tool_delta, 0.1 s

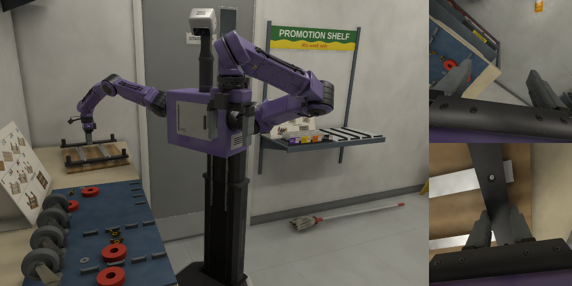R -735 493 1703, 0 100 0, -50 0 87, 34. L 41 192 731, 0 100 0, 79 0 -61, 94. Base. Camera 550, 0 27 96, 100 -2 0

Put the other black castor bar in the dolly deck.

R500499501500500500490 L500501500 B500500500
